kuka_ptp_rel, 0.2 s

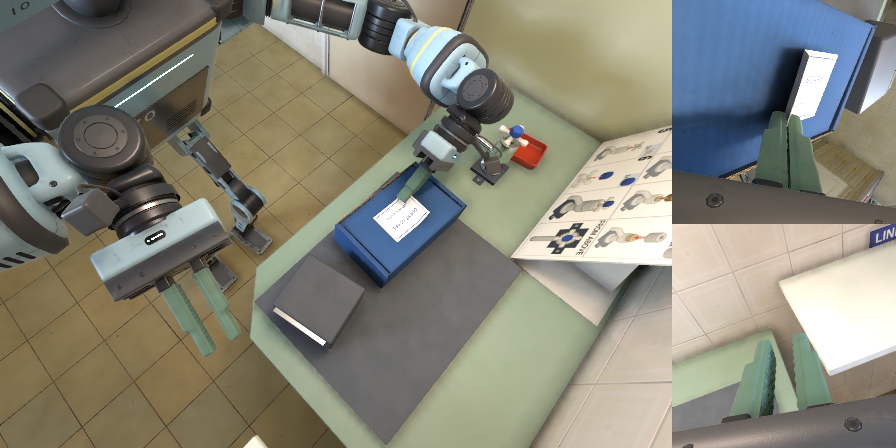R joints 155 39 -105 123 -133 93 100, 574 -202 316, 91 -28 -32, -30 -96 -1, 15. L joints 102 40 -59 75 113 -86 -156, 590 177 105, -10 -71 -70, -11 -69 72, 0. Torso joints 373. Base. Camera 686 -175 672, -25 35 -90, 78 63 3

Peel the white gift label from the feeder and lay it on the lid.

L: PTP_REL {A1 -0.08, A2 -0.06, A3 0.00, A4 -0.01, A5 -0.06, A6 0.07, A7 -0.01}
L: GRIP(1.0)
